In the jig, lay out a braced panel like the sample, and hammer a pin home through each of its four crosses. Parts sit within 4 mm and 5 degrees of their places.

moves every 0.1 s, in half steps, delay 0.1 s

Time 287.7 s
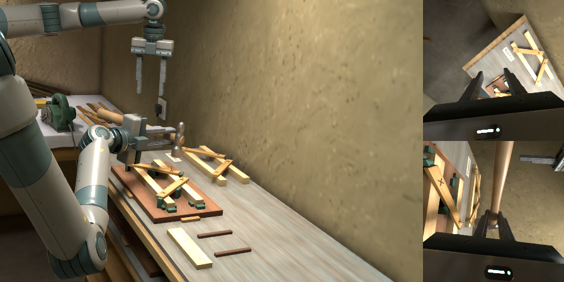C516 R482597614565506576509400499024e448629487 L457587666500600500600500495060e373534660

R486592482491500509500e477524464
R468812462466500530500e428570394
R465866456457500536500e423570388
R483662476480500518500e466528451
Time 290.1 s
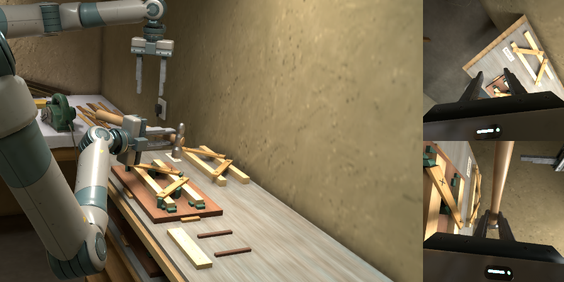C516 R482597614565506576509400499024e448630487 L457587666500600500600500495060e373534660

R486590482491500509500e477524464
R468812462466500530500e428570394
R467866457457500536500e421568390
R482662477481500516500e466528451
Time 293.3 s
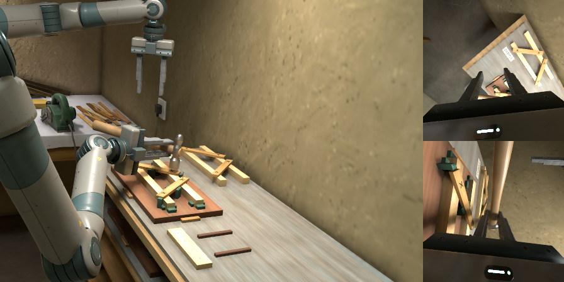C516 R479613613564512576512401505024e444633481 L457586666500600500600500495060e373534660

R531130532544500465500e583418625
R510324510521500481500e538462557
R486590482491500509500e476524465
R468810462466500530500e430568396
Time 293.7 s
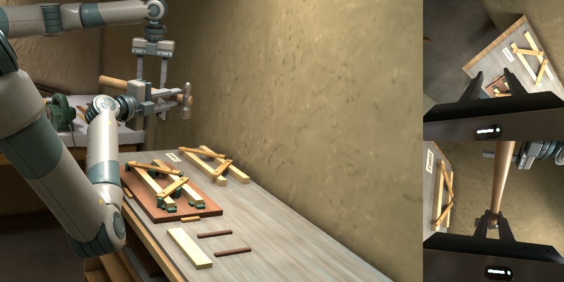C516 R484573617565493576501400490024e454624495 L457587667500600500600500495060e373534660

R467864457459500537500e423566391
R482662477481500516500e466528451
R505396503511500491500e522480531
R525212523532502476500e565442595
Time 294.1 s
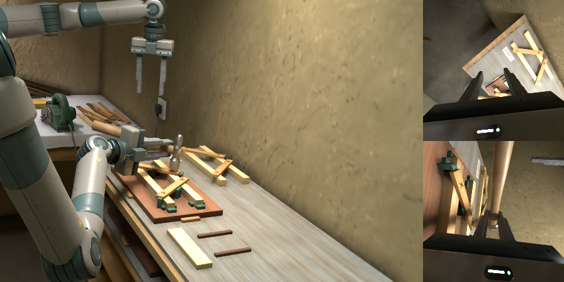C516 R480613613564511576512401505024e444633481 L457586666500600500600500495060e373534660

R531130532546500464500e583418625
R510326510521500481500e538462557
R486590482490500507500e477524464
R469808461465500529500e428566397
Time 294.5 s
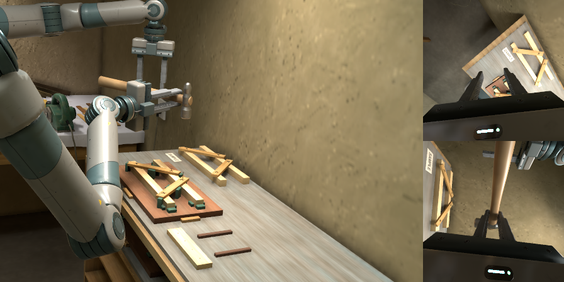C516 R484573617565493576500401490024e454624495 L457587667500600500600500495060e373534660

R467864457459500537500e422566393
R482662477481500516500e466528451
R505396503511500491500e522482531
R527212521532502476500e567442595
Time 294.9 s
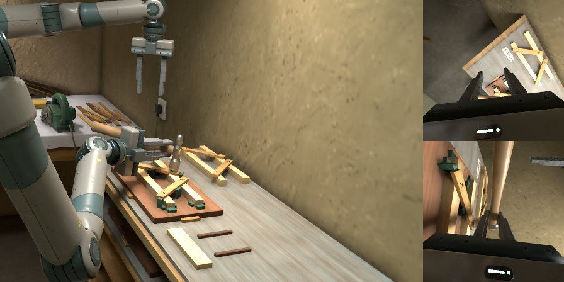C516 R479614613564511576511401505024e444633481 L457586666500600500600500495060e373534660

R531130532546500464500e583420625
R510326510523500482500e538462557
R484590481491500509500e477524464
R468808462466500530500e428566397
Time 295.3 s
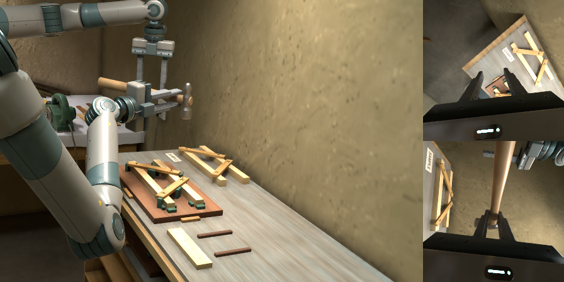C516 R484573617565492576500401490024e454624495 L457587667500600500600500495060e373534660

R465862456457500536500e422564393
R482662477481500516500e465526453
R505396503511500491500e522482531
R525214523532502476500e567442595
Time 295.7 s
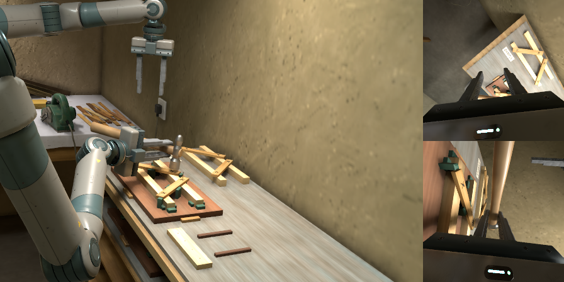C516 R479614612564510576511401504024e444633481 L457586666500600500600500495060e373534660

R531128532544500465500e583420625
R510324510523500482500e538462557
R486590482491500509500e477524464
R470810464466500530500e428566397
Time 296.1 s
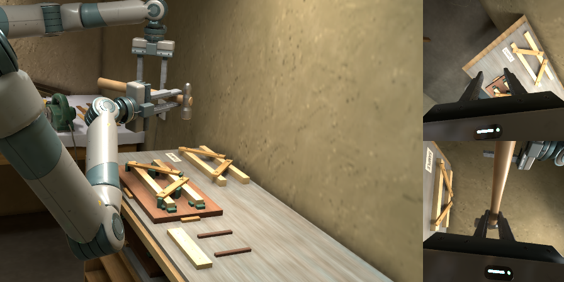C516 R484573617565492576500401490024e454624495 L457587667500600500600500495060e373534660

R467864457457500536500e422566393
R483662476481500516500e466526451
R505396503511500491500e523482529
R524214522532502476500e566442594
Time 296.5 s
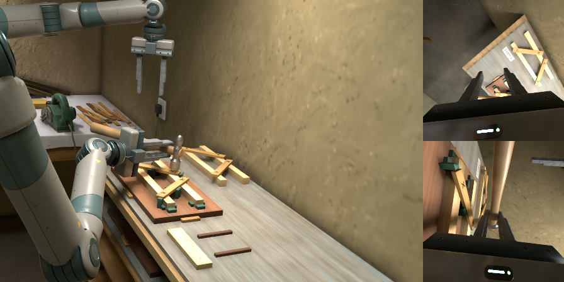C516 R479614612564510576510401504024e444633481 L457586666500600500600500495060e373534660

R528128533546500464500e583420625
R510326510521500481500e538464557
R486590482491500509500e477524464
R471808462466500530500e430566398
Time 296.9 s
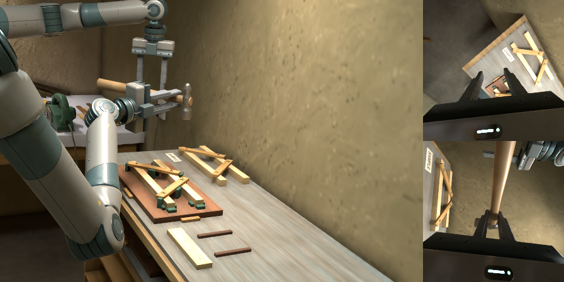C516 R483574617565491576499401489024e453624494 L457587667500600500600500495060e373534660

R465862456459500537500e422564393
R483662476481500516500e466526451
R502420501507500493500e518486523
R511354508514502490500
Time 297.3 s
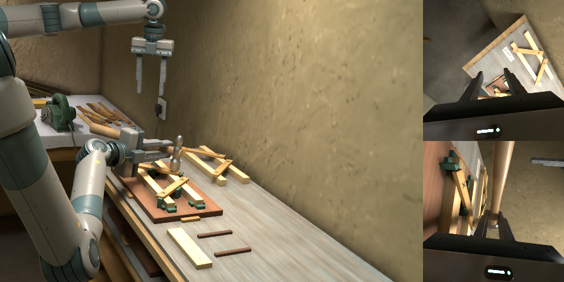C516 R479614612564509576510401504024e444633480 L457586666500600500600500495060e373534660

R512358511
hold
hold
hold
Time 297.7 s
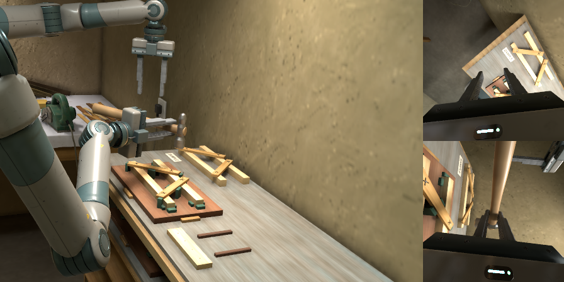C516 R481597614565503576507400499024e448630486 L457587667500600500600500495060e373534660

R498492496
hold
hold
hold
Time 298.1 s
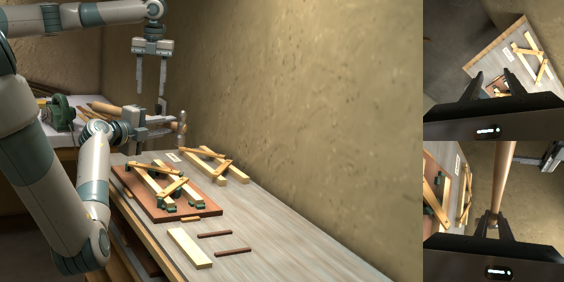C516 R481596614565502576506400498024e448630486 L457587667500600500600500495060e373534660

R509356511522500483500
R514260518534500473500e554444580
R504376508519500484500e528474540
R486612485487500511500e477524459
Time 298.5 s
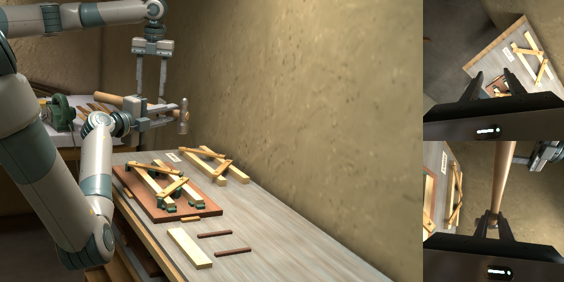C516 R482580615565492575500401490024e451627491 L457587666500600500600500495060e373534660

R470820466464500530500e430566396
R466866458459500537500
R483662476481500516500
R503396502511500491500e523482529
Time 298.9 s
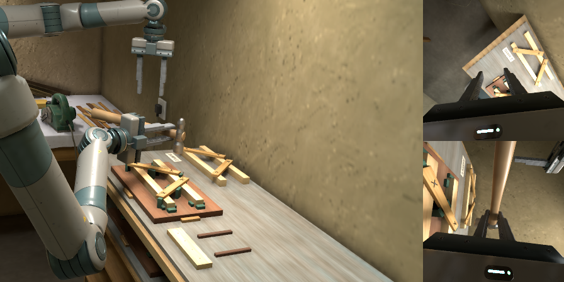C516 R480609613565506576509400501024e444633482 L457587667500600500600500495060e373534660

R525214520531500478500e570444592
R531130532544500465500e586422623
R510326510523500482500e539464555
R486590482491500509500e476522465
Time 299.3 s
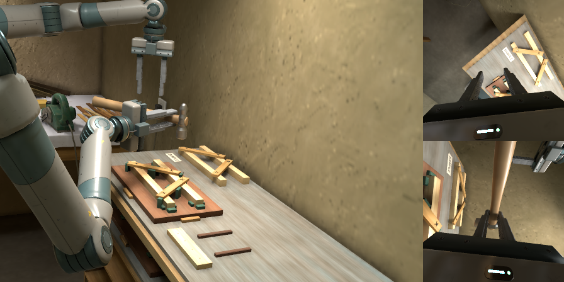C516 R482583616565493576500400491024e450627490 L457587667500600500600500495060e373534660

R468810462466500530500e428564397
R464862457457500536500e421562394
R485662477481500516500e466526454
R505396503510500490500e522482531
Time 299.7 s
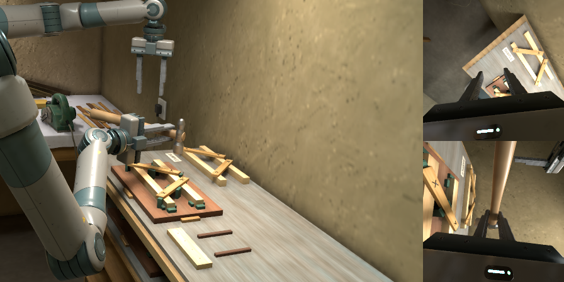C516 R480609613565506576509400500024e444633482 L457587666500600500600500495060e373534660

R527214521532502476500e567446592
R531130532544500465500e584422624
R510326510523500482500e539464555
R486590482491500509500e477522464
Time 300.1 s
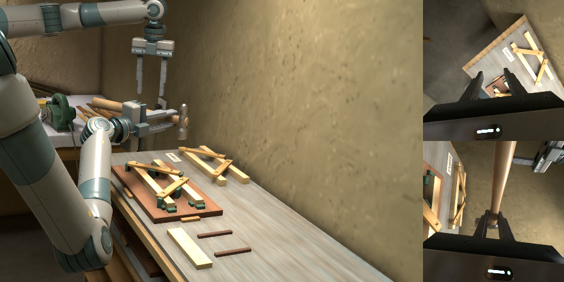C516 R482583616565493576500400491024e450628490 L457587667500600500600500495060e373534660

R468808462466500530500e427564399
R464862457457500536500e421562394
R485660477481500516500e466526454
R505398503511500491500e523482529
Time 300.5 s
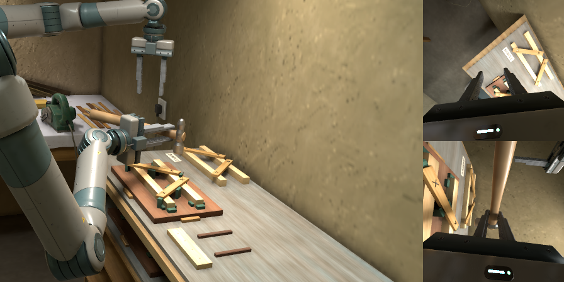C516 R480609613565506576508400500024e444633481 L457587666500600500600500495060e373534660

R527214521532502476500e567446592
R531130532544500465500e584424624
R510326510521500481500e538464557
R486590482491500509500e476522465
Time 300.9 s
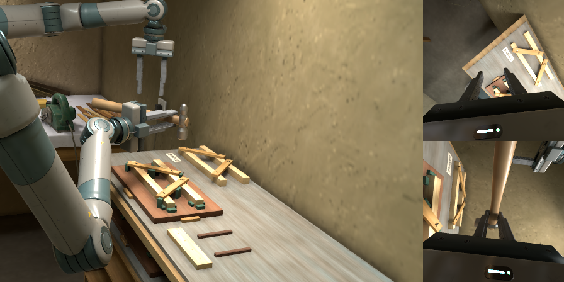C516 R482583616565492576499400491024e450628490 L457587667500600500600500495060e373534660

R468810462466500530500e427562399
R464862457459500537500e421562394
R483660476481500516500e466524454
R505396503511500491500e523482529
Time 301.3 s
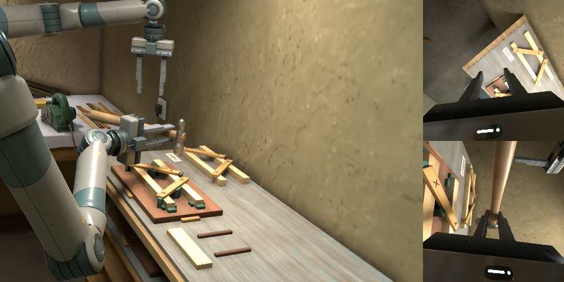C516 R480610613565505576508400500024e444633481 L457587666500600500600500495060e373534660

R525214523532502476500e567446592
R531130532544500465500e584424624
R510326510520500482500e538464557
R486590482490500507500e477522467
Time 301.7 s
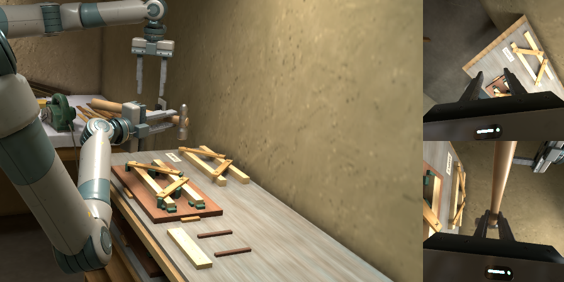C516 R482584616565492576499400490024e450628490 L457587667500600500600500495060e373534660

R470808464466500530500e429562400
R466862458460500535500e422562395
R485660477481500516500e466526454
R503420500507500493500e518488523
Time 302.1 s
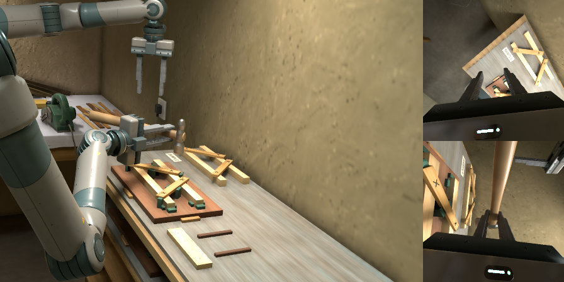C516 R480610613565505576508400500024e444633481 L457587666500600500600500495060e373534660

R513354507513502492500e535476544
R510360510517500490500e529478543
hold
hold
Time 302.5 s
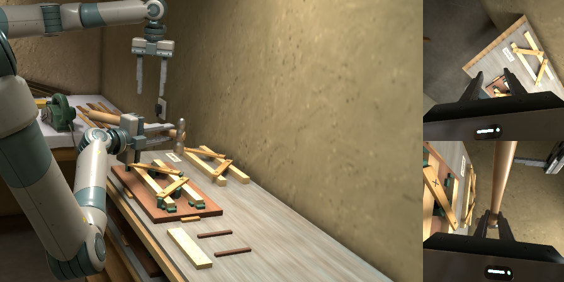C516 R480600614565501576505400497024e446631484 L457587667500600500600500495060e373534660

hold
hold
hold
hold
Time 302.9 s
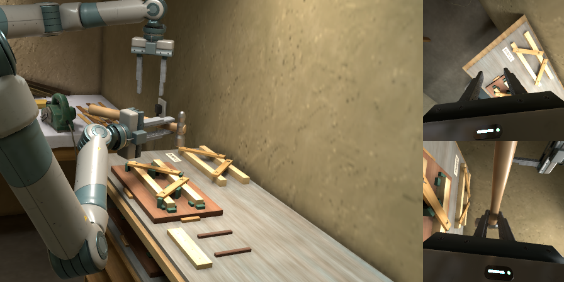C516 R480596613565498576503400495024e447631485 L457587666500600500600500495060e373534660

hold
hold
R498482496
R500468497
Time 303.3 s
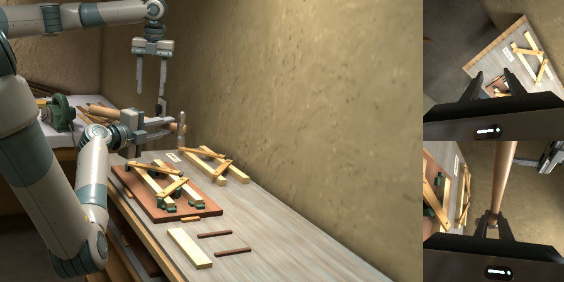C516 R480596614565498576503400495024e447631485 L457587667500600500600500495060e373534660

R502442497495500494500
R506424495490502486500
R510418493483502476500
R514424490476502468500
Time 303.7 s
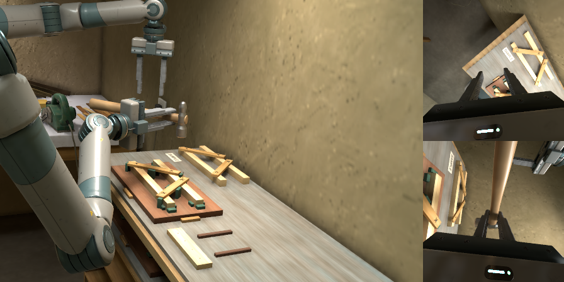C516 R481588613565498576499400499024e450629487 L457587667500600500600500495060e373534660

R517432490472502463500
R517440490471502462500
R517444490470502459500
R517446490470502459500
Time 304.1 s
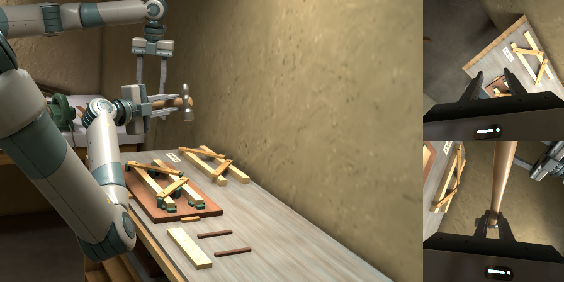C516 R483578613566497576480403514024e459623491 L457587667500600500600500495060e373534660

R517446490470502459500
R517446490471504462500e570444513
R519446491469504461500e571440511
R516448492469502461500
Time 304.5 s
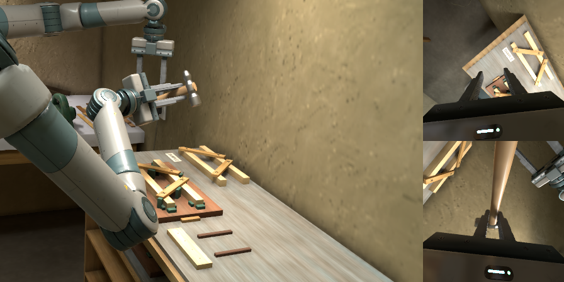C516 R486570611566495575459414530024e470616492 L457587667500600500600500495060e373534660

R519446491469502461500
R517448490469502461500
R517446490472502460500
R517448490472502460500
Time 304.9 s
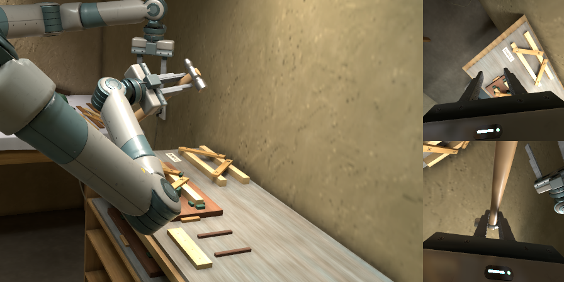C516 R489562611566494575443431545024e480606494 L457587667500600500600500495060e373534660

R516450492472502463500
R514452490474502467500
R510462493480502473500
R507474493487502481500
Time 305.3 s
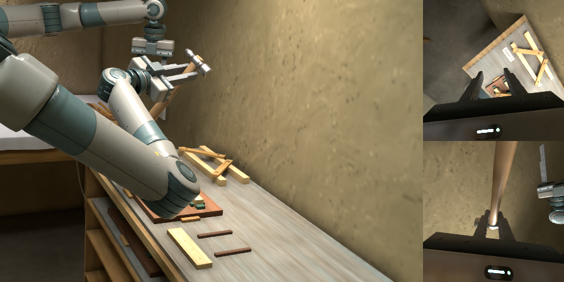C516 R492555610565493576432451554024e489596494 L457587667500600500600500495060e373534660

R503482495
R501488496497500493510
R500492497500500497503
R498496496
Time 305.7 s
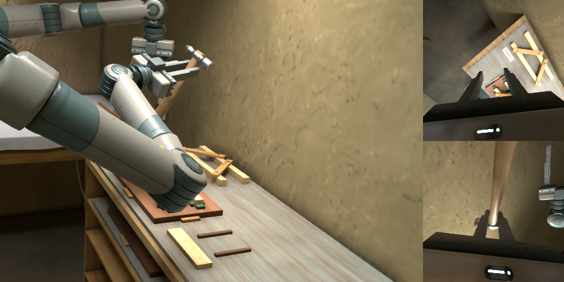C516 R493553609565492576429459557034e492592494 L457587667500600500600500495060e373534660

hold
hold
R498496496500500500473
hold
